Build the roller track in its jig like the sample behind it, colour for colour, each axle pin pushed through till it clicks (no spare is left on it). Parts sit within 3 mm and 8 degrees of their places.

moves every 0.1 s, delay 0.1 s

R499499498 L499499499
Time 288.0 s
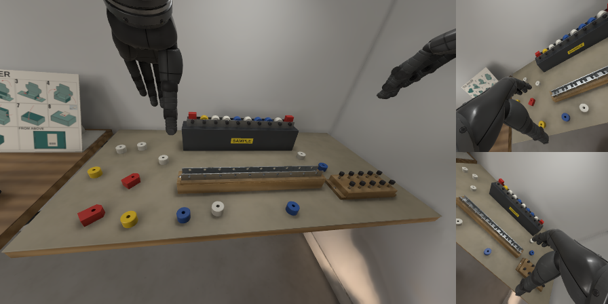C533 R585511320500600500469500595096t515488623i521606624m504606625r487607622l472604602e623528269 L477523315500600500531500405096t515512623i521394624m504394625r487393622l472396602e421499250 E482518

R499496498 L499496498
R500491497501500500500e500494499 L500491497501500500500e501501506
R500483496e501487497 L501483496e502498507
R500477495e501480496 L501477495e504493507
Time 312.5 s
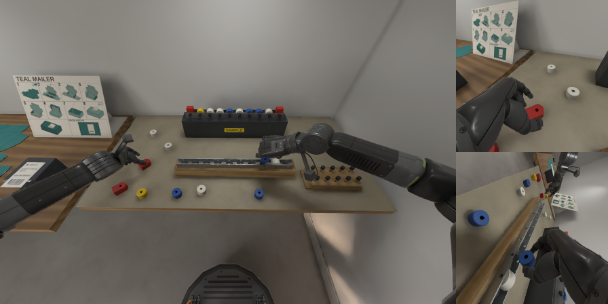C547 R536617355500585552400500501017t515524624i516568625m506545563r490543556l478542551e618568282 L405630361532585541574504433032t515486625i515420626m506457574r490460566l478461560e370576257 E500545

L496510500499495497500
hold
hold
hold
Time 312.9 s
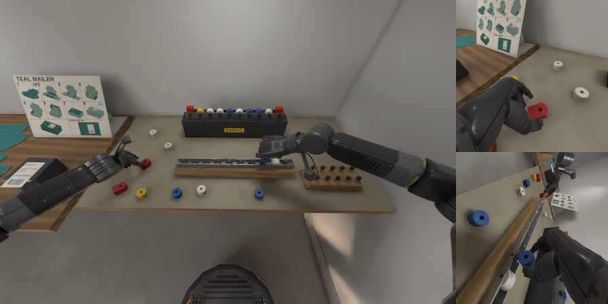C547 R536617355500586552400500501017t515524624i516568625m506545563r490543556l478542551e618568282 L403634362533585541578500437032t515486625i515420626m506457574r490460566l478461560e371578257 E500545

hold
hold
R502500500 L503498499
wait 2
R501499499
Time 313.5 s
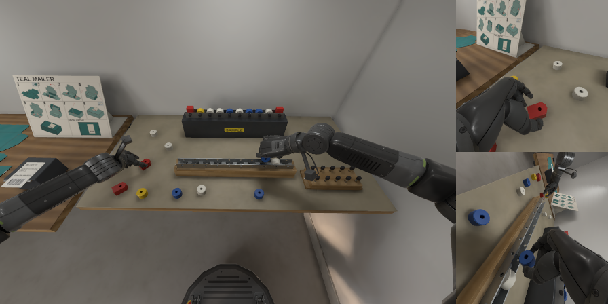C547 R537618355500586552400500501017t515524624i516568625m506545563r490543556l478542551e618568281 L404633362533585541578500437032t515486625i515420626m506457574r490460566l478461560e371578257 E500545

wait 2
R500500499499499500500
R499501499496498500500
R499502499496498500500
R500503500
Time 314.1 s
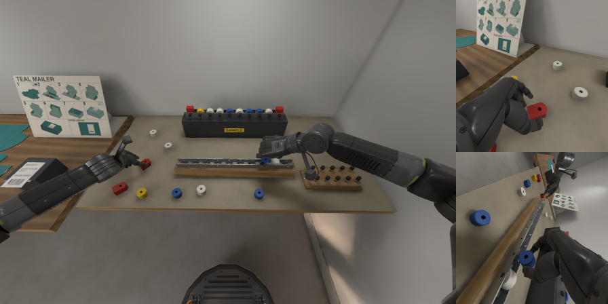C547 R537618355500587550400500500017t515524624i516568625m506545563r490543556l478542551e618568282 L404633362533585541578500437032t515486625i515420626m506457574r490460566l478461560e371578257 E500545

R500505500502499500500
R500506499505500500500
R501506497507500500500
R501505496507500500500
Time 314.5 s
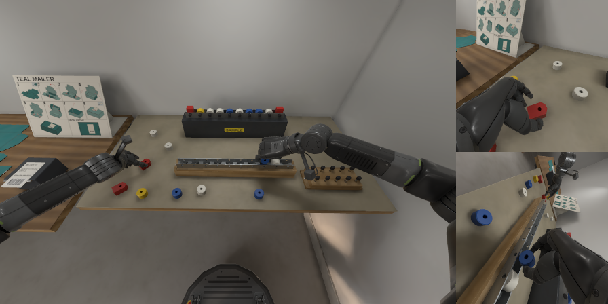C547 R536620355499586551400500499017t516524624i516568625m506545563r490543556l478542551e618569282 L404633362533585541578500437032t515486625i515420626m506457574r490460566l478461560e371578257 E500545

R501506496507500500500e505502493
R501506497507500500500e504501495
R501506497506500500500
R500505497505500500500
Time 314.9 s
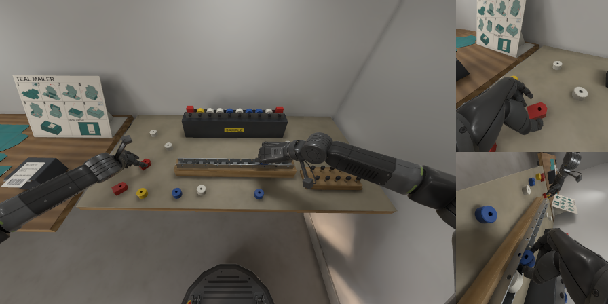C547 R536623355499581559400500499017t516524624i516568625m506545563r490543556l478542551e619570279 L404633361533585541578500437032t515486625i515420626m506457574r490460566l478461560e371578257 E500545

R500505497
R500506498502500500500
hold
R501501499501500500500
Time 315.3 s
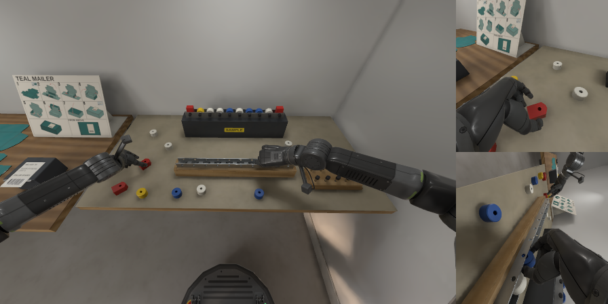C547 R536625354499578562400500499017t516524624i516568625m506545563r490543556l478542551e620571278 L404633361533585541578500437032t515486625i515420626m506457574r490460566l478461560e371578257 E500545

hold
hold
hold
R500500499t501511498i501489498
R500501499t500502500i500498500
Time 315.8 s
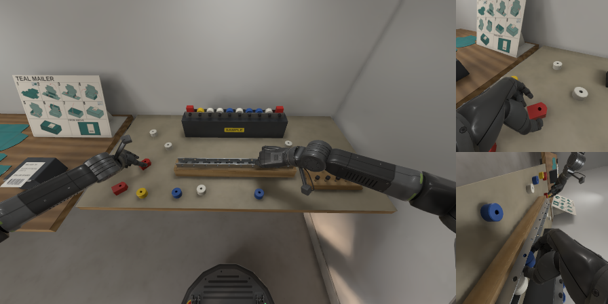C547 R536625354499578563400500499017t516524624i516568625m506545563r490543556l478542551e620572278 L404633361533585541578500437032t515486625i515420626m506457574r490460566l478461560e371578257 E500545

Rt500499500i500501500
R501499500t500499500i500501500
R501496500t500498500i500501500
R501491500t500497500i500502500
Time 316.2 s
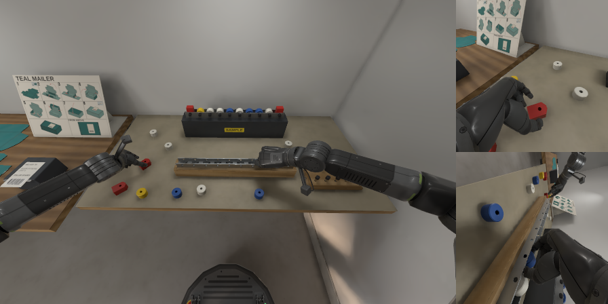C547 R536625354499578563400500499020t516523624i515571626m506545563r490543556l478542551e620572278 L404633361533585541578500437032t515486625i515420626m506457574r490460566l478461560e371578257 E500545

R501485499t500492500i500507500m500499503r500499502l500499502
R501481498t500487500i500512500m500499507r500499504l501497503
R500477496i500511500m500499507r500497505l501498505
R500475494m500500506r500499506
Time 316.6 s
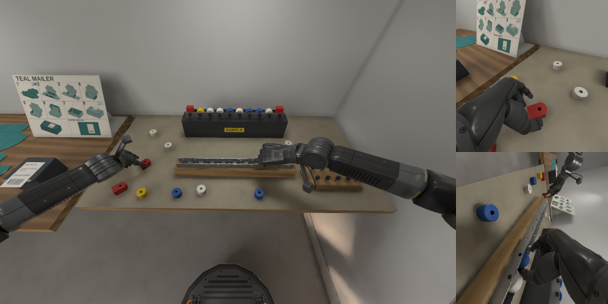C547 R537621354500578563400500499031t516515624i515578626m506544566r490542558l478540553e621570278 L404633361533585541578500437032t515486625i515420626m506457574r490460566l478461560e371578257 E500545

R500473491m500500504l500500502
R501473489m500500503r500501503l500500502
R500477489r500500502
R500482492r500500502l500500502
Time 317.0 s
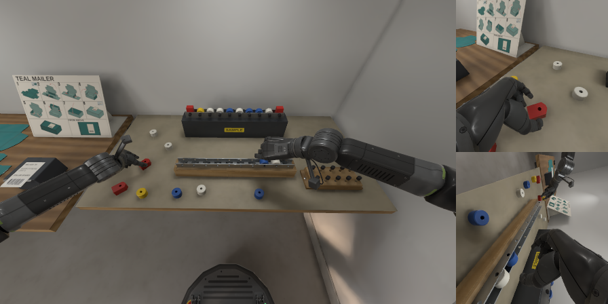C547 R537611351500578563400500499040t516509624i515584626m506543573r490540564l478539557e623566276 L404633361533585541578500437032t515486625i515420626m506457574r490460566l478461560e371578257 E500545

Rm500500501
R500496499
Rl501500501
hold
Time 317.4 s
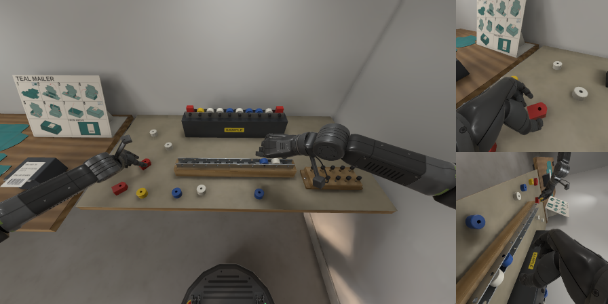C547 R536607349500578563400500499040t516509624i515584626m506543574r490540566l478539559e623565276 L404633361533585541578500437032t515486625i515420626m506457574r490460566l478461560e371578257 E500545

hold
Rt499500500i500501500
Rt499495501i502507501m500501512
Rt500488500i505514500m499514534
Rt500483499i506517499m499537546
Rt500485498i506513498m501557535
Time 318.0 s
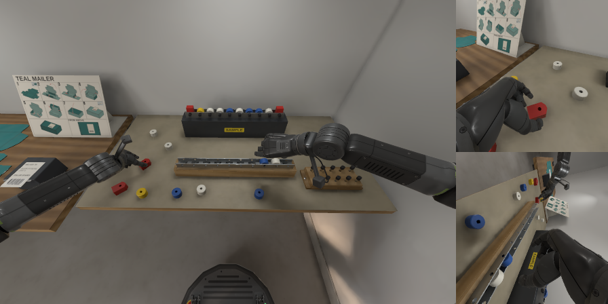C547 R536606349500578563400500499051t515503625i517592627m505545591r490540566l479539560e623565276 L404633361533585541578500437032t515486625i515420626m506457574r490460566l478461560e371578257 E500545

Rm501548514
Rm501527501
hold
hold
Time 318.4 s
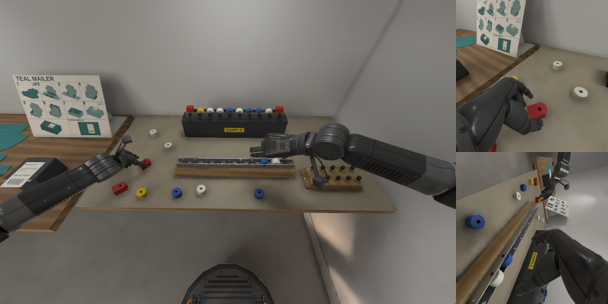C547 R536606349500578563400500499096t515488623i523605624m506604625r490540566l479539560e623565276 L404633361533585541578500437032t515486625i515420626m506457574r490460566l478461560e371578257 E500545

hold
hold
R508500498499504501500t500509501i500496501m500495500 L500505499t500496500i500505500
R516501497497508503500t500515501i500490501m500489500 L500511499t500495500
R526502496495512505500t500515501i500488501m500487501 L501515499i500506500
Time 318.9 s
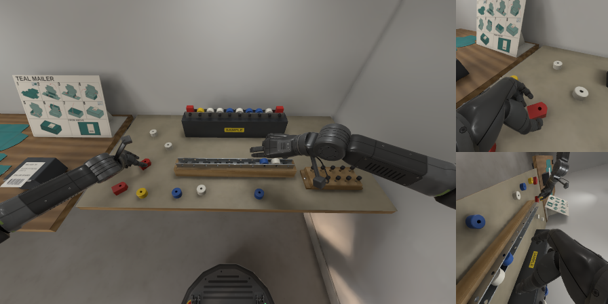C547 R538607349501578562400499502094t515494624i523602625m506603625r490540566l479539560e624565275 L404634361533585541578500437029t515484625i515423626m506457574r490460566l478461560e371578257 E500545

R534503496494516506500t500513500i501489499m500487500 L501512499t500496500i500506500
R544505495493520508500t500513500i501490500m500488500 L501509499t500496500i500506500
R551505494491524509500t500514500i500489500m500488500 L501505499t500496500i500506500
R556506494490527510500t500513500i500487500m500488500 Lt500495500i500506500
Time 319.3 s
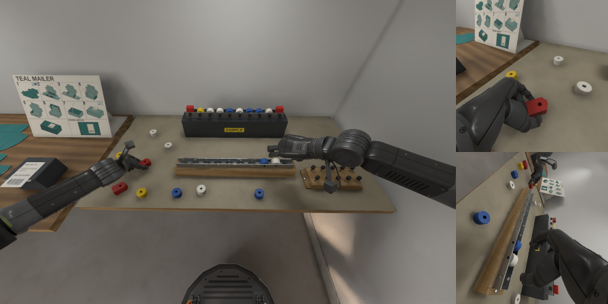C547 R553609347507584554404491525060t515512624i524587625m506586625r490540566l479539560e629563266 L404639361533585541578500437020t515479625i515430626m506457574r490460566l478461560e372580257 E500545

R559507494489528511500t500510500i500488500m500488500 Lt500495500i500507500
R560507494489528511500t500508500i500488500m500488500 Lt500498499i500503499
R561507494489529511500t500501500i500498500m500499500 Lt501492498i502509497m500500499r500500499l501500499
R560507494489529510500t501508498i499496499m500496499r500500498l500500498 L499497500t501484496i502515495m500500497r500500497l501500497
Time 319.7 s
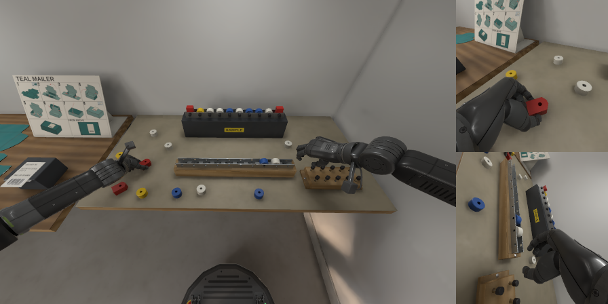C547 R576612344511592537422485561032t515524624i524571626m506571625r490540566l479539560e634559252 L404640361533585541578500437017t515477625i515433626m506457574r490460566l478461560e372581257 E500545

R560507494489529510500t500502500i500497500m500497500r500499500l500501500 L499493500t502480495i503518494
R560509494489529510500t500504499i500496499m500496499r500500499l500500499 L500487500m500500497r500500497l501500497e497491501
R560510494490528510500t500498501i500499500m500499500r500500501l500500501 L501483500500501500500i503518495m500500497r500500497l501499497
R558510494490527510500t500502500i500499500m500499500 L505479500501504502500m500500497
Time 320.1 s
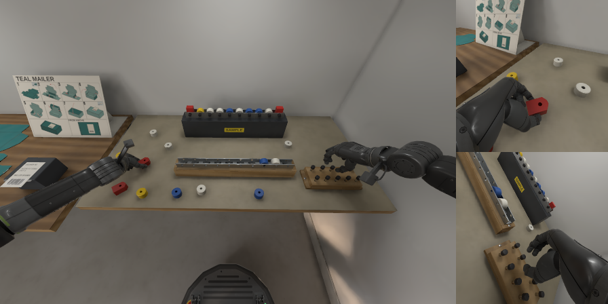C547 R600616341508598519455487588025t515528624i524568625m506568625r490540565l479539559e637555242 L404637361533585542578500437015t515476624i516434625m507456571r490460562l479461556e372580257 E500545

R555510494490526510500t501508498i500496499m500496499r500500498l500500499 L511477499502507505500i502518494m500500497r500500497l500500498
R548510495491523509500t500498500i500499500m500500501r500500501l501500500 L521475499503511509500m500500497l500500498
R539510496493519507500i500501501m500501501r500500501l500500501 L531474499504514511500m500500497r500499497l500500498
R528510497495514505500i500502501r500500501l500500501 L543475499505517513500
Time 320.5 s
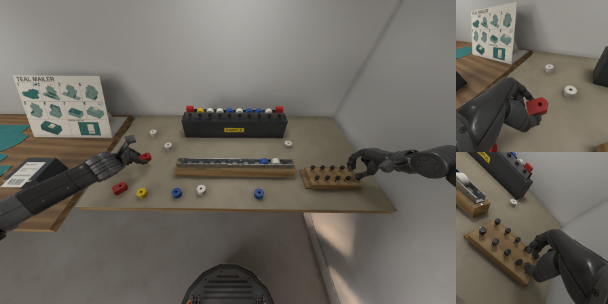C547 R620620339499600504488495599022t515529623i524566625m506567625r490540566l479539559e637553239 L410628361530586541570509429015t515476624i515435625m507456567r490460559l479460553e371576258 E500545

R519509498496510503500 L551476498505520515500m500500497l500499499
R509506499498506501500 L556478498506521516500m500499498r499499499e510505519
R503502500499502500500 L557480498506521516500e513506522
L558483497506521516500e515507524
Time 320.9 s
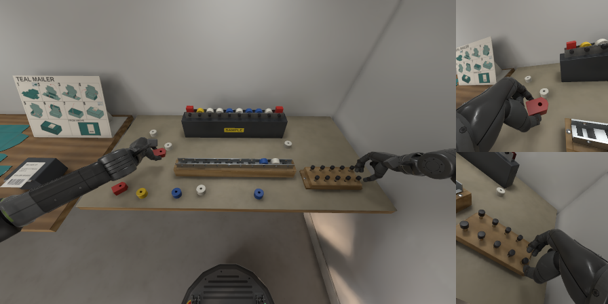C547 R627624338495600500501500600027t515526624i524568625m506568626r490540566l478539560e637553239 L430619361523589540545527415016t515476624i515435625m507456564r490459557l479459552e373578263 E500545

L558485497506521516500m500499499r500499499l500499499e518508526
L559486497506521516500e521508528
L559487497506521516500e523506530
L559488497506521515500e525504531
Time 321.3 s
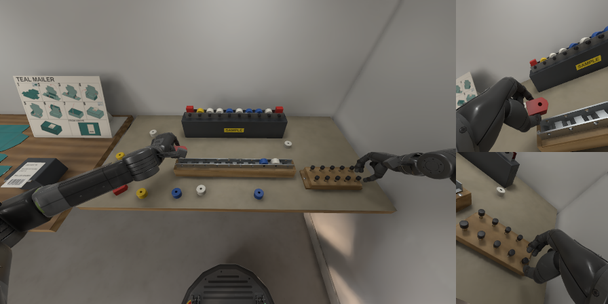C547 R627624338495600500501500600027t515526624i524568625m506568626r490540566l478539560e637553239 L453613360514590542512540409016t515476624i515435625m507455563r490458556l478458551e380581273 E500545

L559489497506521515500e528503531
L559490496506521516500e531500532
L559491496506521516500e533497532
L559492496506520516500e535495532
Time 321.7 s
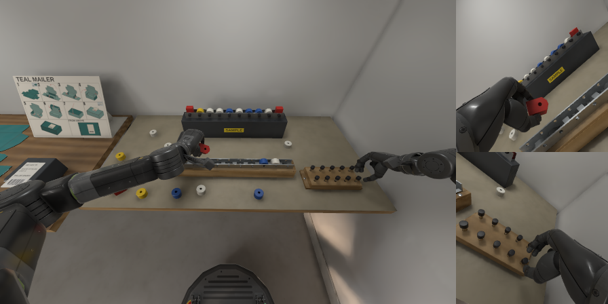C547 R627624338495600500501500600027t515526624i524568625m506568626r490540566l478539560e637553239 L476609359507589546476546414016t515476624i515435625m507455563r490458556l478458551e391582286 E500545

L559493496506521515500e537492531
L559494496506521516500e539489530
L558494496506521516500e541487528
L559495496506521516500e543485526
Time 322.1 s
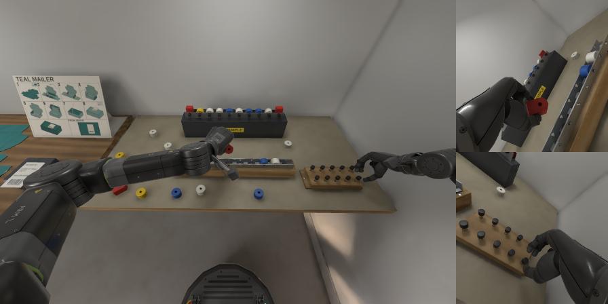C547 R626624338495600500501500600027t515526624i524568625m506568626r490540566l478539560e637553239 L500607358501586552444543430016t515476624i515435625m507455563r490458556l478458551e405579298 E500545

L559497496506521515500e545484523
L559497496506521515500e547480521
L558498496506521515500e549478518
L558500496506521516500
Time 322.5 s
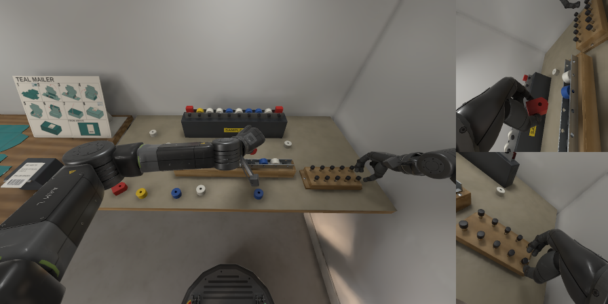C547 R626624338495600500501500600027t515526624i524568625m506568626r490540566l478539560e636553239 L523606357499581559418533453016t515476624i515435625m507455563r490458556l478458551e422572307 E500545

L558503496506521516500
L556506495506520515500
L552508496505519514500
L543511496504516512500e544502497
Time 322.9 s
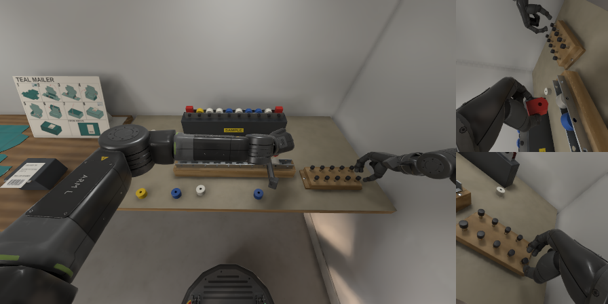C547 R626624338495600500501500600027t515526624i524568625m506568626r490540566l478539560e636553239 L546608356498576565403515480016t515476624i515435625m507455563r490458556l478458551e443564312 E500545

L534514497504514510500e536515493
L521517497503511507500e524522492
L511515499503508506500e515518493
L504510499e508514495
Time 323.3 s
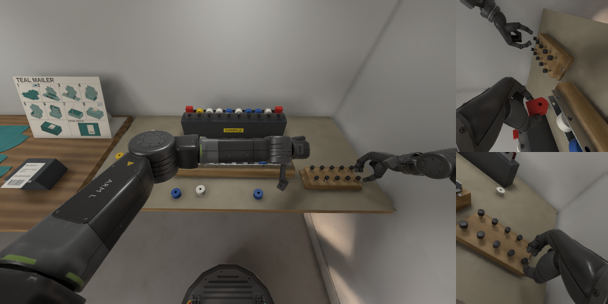C547 R626624338495600500501500600027t515526624i524568625m506568626r490540566l478539560e636553239 L559614355500572569400502498016t515476624i515435625m507455563r490458556l478458551e457567310 E500545

L501504499501502501500e505506498
hold
hold
hold
hold
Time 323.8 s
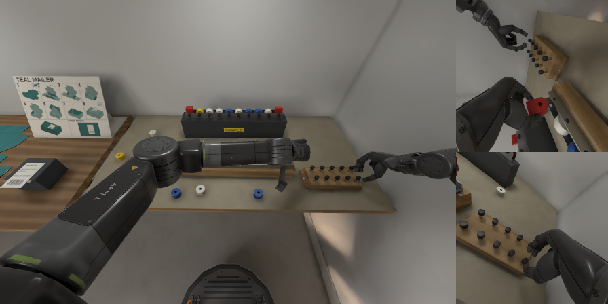C547 R626624338495600500501500600027t515526624i524568625m506568626r490540566l478539560e636553239 L560616355501571570400500501016t515476624i515435625m507455563r490458556l478458551e459571309 E500545

hold
R497498499 L497499499
hold
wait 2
L500499498499500500500
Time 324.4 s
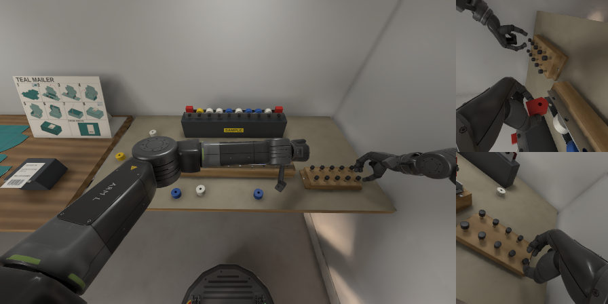C547 R625624338495600500501500600027t515526624i524568625m506568626r490540566l478539560e636553239 L559616355501571570400500501016t515476624i515435625m507455563r490458556l478458551e458571309 E500545

L501500498498500500500
L502501499498500500500
L501502500
L499503500499500500500
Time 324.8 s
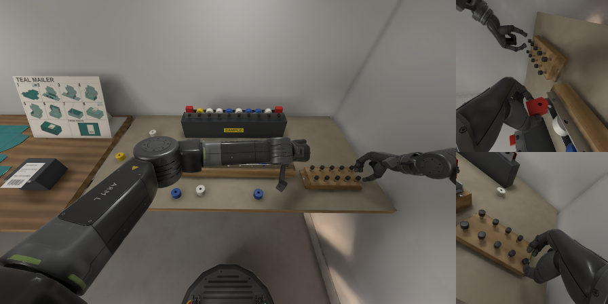C547 R625624338495600500501500600027t515526624i524568625m506568626r490540566l478539560e636553239 L560616355501573568400500501016t515476624i515435625m507455563r490458556l478458551e459570309 E500545

L499502501
L499502501
L499502500503501500500
L499504498506500500500
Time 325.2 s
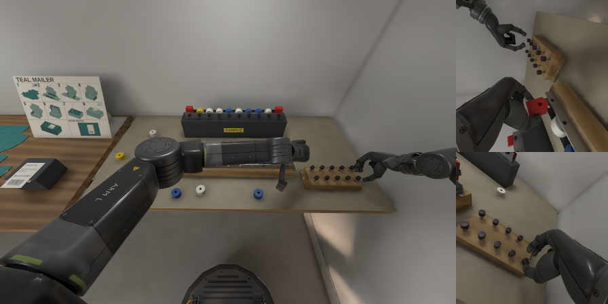C547 R625624338495600500501500600027t515526624i524568625m506568626r490540566l478539560e636553239 L560618356501573568400500501016t515476624i515435625m507455563r490458556l478458551e459571309 E500545

L499504496509500500500e500515496
L499505494510500500500e499522493
L498505495510500500500e499523492
L498505495509500500500e500518493
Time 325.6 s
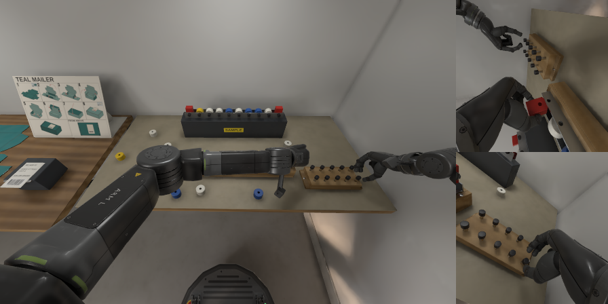C547 R625624338495600500501500600027t515526624i524568625m506568626r490540566l478539560e636553239 L560620355501565576400500502016t515476624i515435625m507455563r490458556l478458551e459576308 E500545

L499505495508500500500e501513495
L500505495507500499500e502510495
L500505496506500499500e502509496
L499505498504500500500e502507496
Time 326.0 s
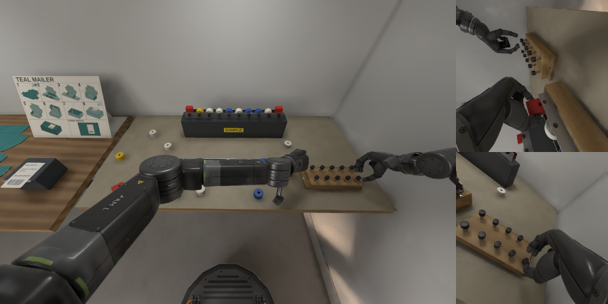C547 R625624338495600500501500600027t515526624i524568625m506568626r490540566l478539560e636553239 L560622353501557582400500501016t515476624i515435625m507455563r490458556l478458551e458582305 E500545

L498506499
hold
L499501499
hold
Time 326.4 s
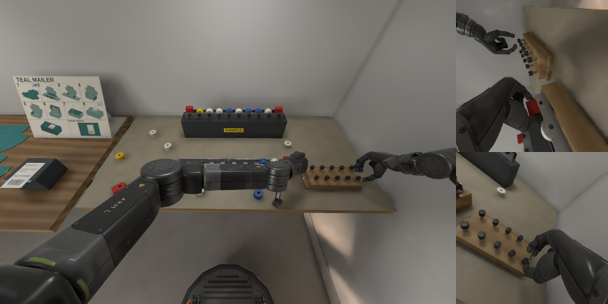C547 R625624338495600500501500600027t515526624i524568625m506568626r490540566l478539560e636553239 L560624353501555584400500501016t515476624i515435625m507455563r490458556l478458551e458585304 E500545

hold
hold
R499505500t500503500i500496500m500496500 L499499499t501487497i502511497
R499510500t500504500i500495500m500495500 L499500499t500497499i500503499
R499512499t500504500i500495500m500494500 Lt500501500i500499500
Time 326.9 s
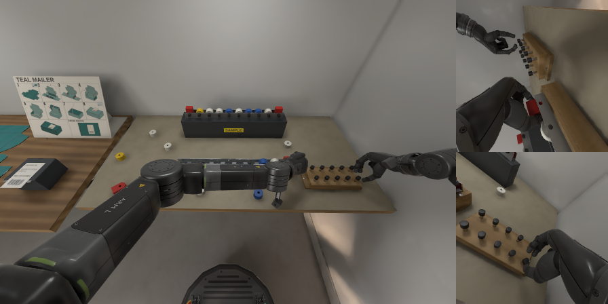C547 R625625338495600500501500600024t515527624i524566625m506566626r490540566l478539560e636553239 L560624353501555584400500501017t515476624i515434625m507455563r490458556l478458551e458585304 E500545

R499509499t500504500i500495500m500494500 L499499499t500502500i500499500
R499505499t500503500i500495500m500494500 L499494499t500502500i500499500
Rt500503501i500495500m500495500 L499490499t500502500i500498500
Rt500503501i500495500 L499485500t500506500i500492500m500501503r500501502l500501501
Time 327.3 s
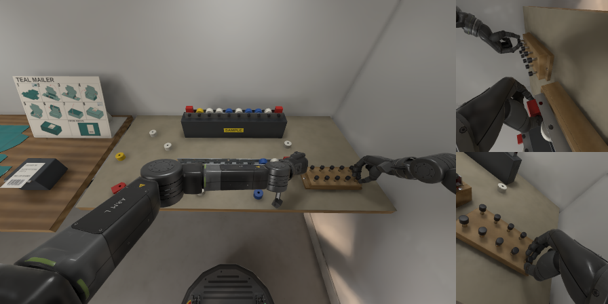C547 R625629338495600500501500600012t515532624i524559626m506558626r490540566l478539560e636555240 L560623353501555584400500501020t515479624i515432625m507455563r490458556l478458551e458585304 E500545

Rt500505500 L498481500499500499500t500510500i500487500m500501506r500503503l501503503
Rt500505498i500498499m500497498 L491478498496498497500t500507500r500501506l501502505
R499498500t501511496i499495498m500494497r500500498l501500498 L482480496491496495500m500500506r500501504
R499494500t502517493i498492496m500491495r500500497 L469484495486494493500m500500505r500500503l500500502
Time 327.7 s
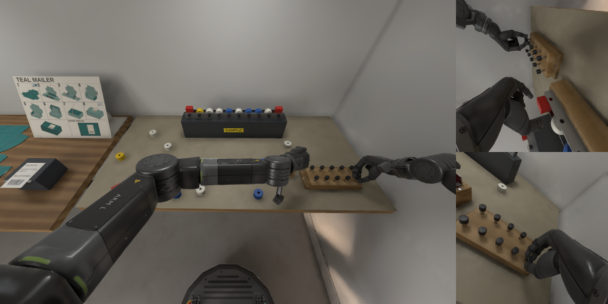C547 R625629338495600500501500600008t515533625i524557626m506556625r490540566l478539560e636555240 L558617353501558582400502500034t515487624i515420625m507456568r490460561l479461555e456582306 E500545

R498489500t502518494i498491497r500500497l501500497 L458487493483492491500m500501505r500500502l500500502e461498504
R498483499m499491496r500500497 L448491491480491489500r500500502e451501501
R499479499t501517494i498490496r500500497l501500497 L443495489478490487500r500500502l501500502
R499476499r500500497 L440498489476489486500r500500502
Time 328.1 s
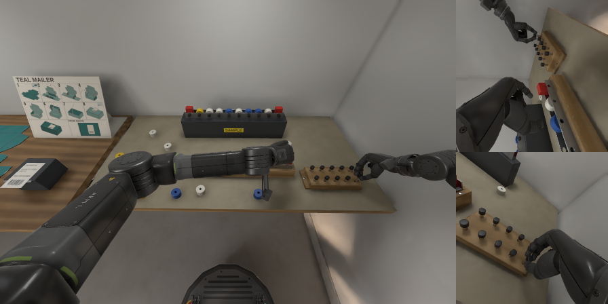C547 R625625338495600500501500600006t516535624i524556626m506555625r490540562l479539556e636554239 L542613349502575566402514488035t515488624i515419625m507457574r490460564l478461557e441581307 E500545

R498475499r500500497l500500498 L439500489475489487500r500500502l500500502
R494472498501499499500i498491497r500500497l500500498 L438502489475489487500
R488471497503497496500 L438505489476489487500l500500501e441502477
R473474494505493493500t500517494r500501498l500501498 L438506490476489487500
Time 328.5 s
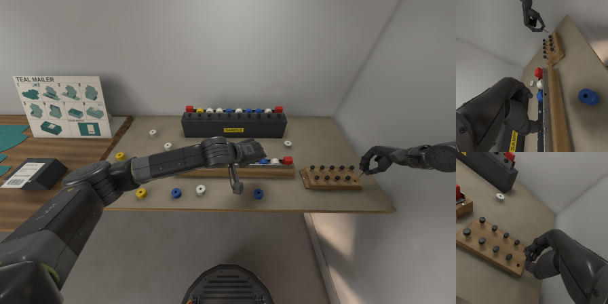C547 R624615338496600501500499600005t516535624i524556625m506555625r491540559l479539553e636552237 L518614344510592539409524467035t515488624i515419625m507457574r490460566l478461559e418584302 E500545

R459480492507489490500 L438507490476489487500
R449490490509485485500 L439507490476489486500
R445499490512481482500r499501499l500501499 L439509489476490486500
R446505490513478480500 L439511490476490487500
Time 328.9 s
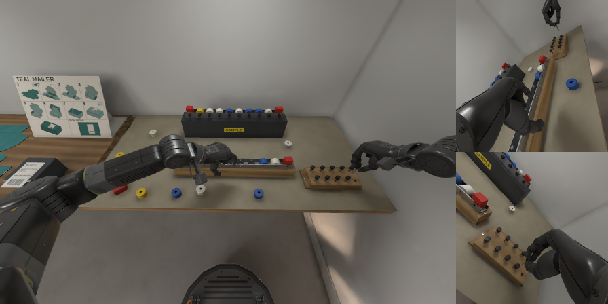C547 R609608335512599512483490598005t516535624i524556625m506555625r491541557l479540552e637549234 L495617339524596511420526446035t515488624i515419625m507457574r490460566l478461560e396583289 E500545

R450508491514477479500 L439512490475490487500
R456510492515477478500r500502499l500501500 L440513490475489487500
R460511493515477478500 L440515490476490487500
R464512494515477478500 L443517490477490487500
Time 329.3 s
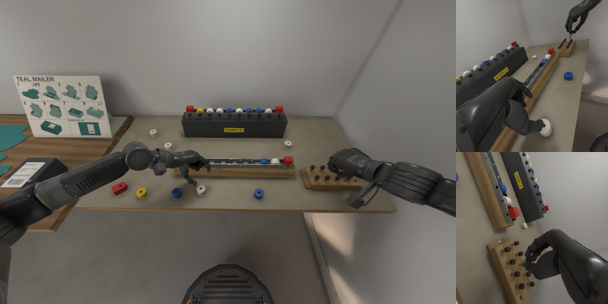C547 R591612333531587537449482584005t516535624i524556625m506555625r490542556l478542551e637551236 L472622334542590484433518428035t515488624i515419625m507457574r490460566l478461560e380580274 E500545

R467512495515477479500 L447518490478491487500
R470512496515477479500 L456518492481492489500
R472513497515476478500e498512512 L464518493484493491500e494500485
R475513497515476478500 L476517495488495493500
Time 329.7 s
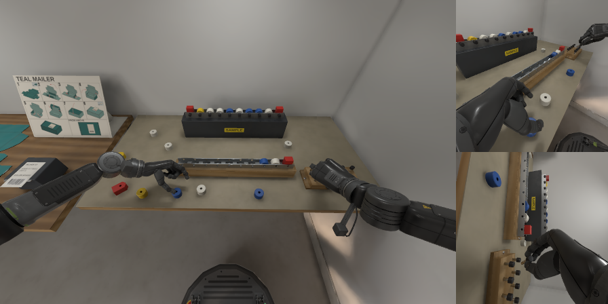C547 R579616332538566564421486560005t516535624i524556625m506555625r490543556l478542551e637556240 L453628330558574467445507417035t515488624i515419625m507457574r490460566l478461560e373580261 E500545

R477513498516477478500 L484515497491496495500
R478515498515477478500 L493510499494498497500
R480514500515477478500
R482514502515477478500
